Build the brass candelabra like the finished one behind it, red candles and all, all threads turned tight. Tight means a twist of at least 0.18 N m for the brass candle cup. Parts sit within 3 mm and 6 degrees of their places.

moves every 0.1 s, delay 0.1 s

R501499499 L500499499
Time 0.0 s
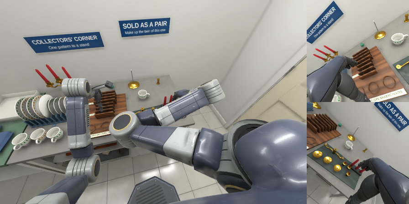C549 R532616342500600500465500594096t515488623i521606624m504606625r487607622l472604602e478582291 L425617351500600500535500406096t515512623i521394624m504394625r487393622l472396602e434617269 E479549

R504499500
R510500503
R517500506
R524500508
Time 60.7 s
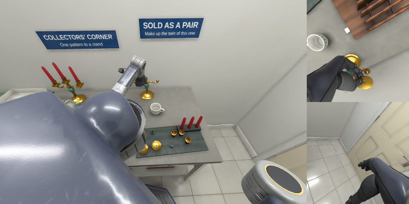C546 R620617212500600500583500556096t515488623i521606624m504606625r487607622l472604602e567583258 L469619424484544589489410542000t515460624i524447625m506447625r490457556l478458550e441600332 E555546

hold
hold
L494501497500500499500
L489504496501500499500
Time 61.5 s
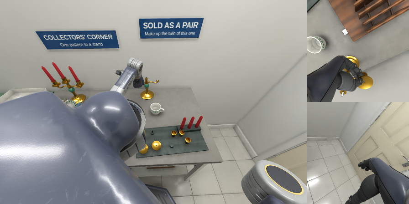C546 R620617212500600500583500557096t515488623i521606624m504606625r487607622l472604602e567583258 L465622423485543589488410542000t516460624i524447625m507447625r490457556l478458550e439602329 E555546

L499508499
L500507498
L500504498
hold
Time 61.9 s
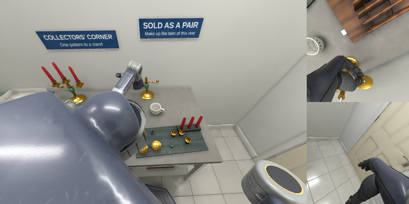C546 R620617212500600500583500557096t515488623i521606624m504606625r487607622l472604602e567583258 L465625423485543589488410541000t516460624i524447625m507447625r490457556l478458550e438604327 E555546

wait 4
L499498499
hold
hold
hold
Lt501495498i499502499m500502499
Lt499500500i500501500m500501500
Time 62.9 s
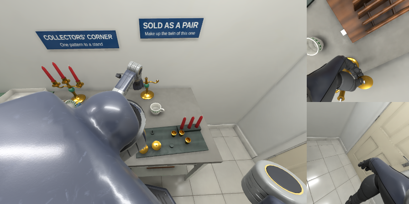C546 R620617212500600500583500557096t515488623i521606624m504606625r487607622l472604602e567583258 L465626423485543589488410541000t516460624i524447625m507447625r490457556l478458550e438604327 E555546

Lt500501500i500498500m500498500
Lt500502500i500497500m500497500
Lt500503500i500496500m500496500
Lt500507500i500493500m500493500r500501502l500501501
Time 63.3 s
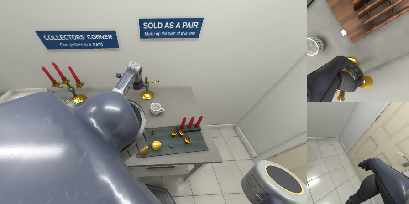C546 R620617212500600500583500557096t515488623i521606624m504606625r487607622l472604602e567583258 L465626423485543589488410541002t515462625i524445626m507445625r490457556l478458550e438604327 E555546

Lt500505500r501504504l501502505
Lr500501505l500501504
Lt500501500r500501503l501502504
Lr500499505l500501504
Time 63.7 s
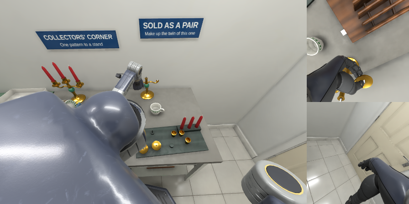C546 R620617212500600500583500557096t515488623i521606624m504606625r487607622l472604602e567583258 L465626423485543589488410541014t515467624i524439625m507438625r490459559l478460554e438604327 E555546

Lm499500500l501501504
Ll500500504
Lr500500502
Ll500500501
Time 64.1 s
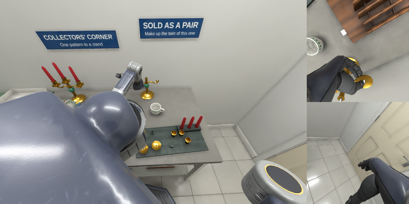C546 R620617212500600500583500557096t515488623i521606624m504606625r487607622l472604602e567583258 L465626423485543589488410541014t515468625i524438626m506438625r490459564l479461559e438604327 E555546

Lr500501501
L501498493t500502500i500498500m500499500r500501501
L503498485
L504495477e499509490
